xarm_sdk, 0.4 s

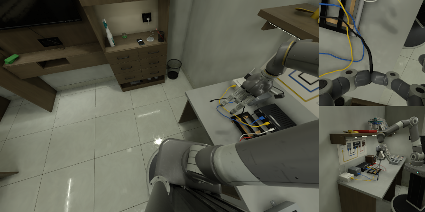R 425 -224 237, -3 2 -100, -66 75 3, 0, tips 0 -13 158, 30 94 177, 0 8 160, -30 106 172. Base. Camera 7 169 742, 51 9 -86, 18 -98 0
arm.set_servo_cartesian([424.6, -224.0, 236.8, 178.2, -0.6, -138.5])
arm.set_gripper_position(0)
arm.move_thumb(0.0, -13.1, 158.4)
arm.move_index(30.3, 94.3, 176.6)
arm.move_middle(0.0, 7.6, 160.4)
arm.move_ring(-30.3, 105.9, 171.7)
base.move(0.0, 0.0, 0.0)

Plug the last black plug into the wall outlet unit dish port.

arm.set_servo_cartesian([381.1, -223.4, 168.7, 177.9, -0.3, -133.9])
arm.move_thumb(0.0, -6.5, 154.3)
arm.move_index(30.3, 94.2, 176.7)
arm.move_middle(0.0, -2.7, 154.2)
arm.move_ring(-30.3, 108.0, 170.2)
